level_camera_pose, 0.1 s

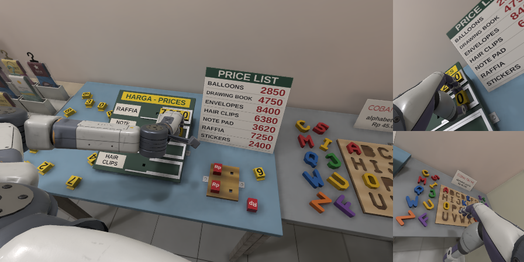R 530 430 140, 0 100 0, 57 0 82, 96, tips 15 -12 123, 21 106 124, 4 106 125, -13 107 122, -28 104 102. L -68 538 464, 5 94 34, -16 34 -93, 29, tips 15 -25 124, 23 -69 125, 6 -69 125, -10 -43 56, -22 -42 51. Base. Head 25 49. Camera 638, 0 76 65, 100 0 0
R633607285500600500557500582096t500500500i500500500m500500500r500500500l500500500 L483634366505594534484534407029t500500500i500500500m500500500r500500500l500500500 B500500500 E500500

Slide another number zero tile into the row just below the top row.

L487635365505594534484534407015t500492498i500504498m500504498l501501500 E499500
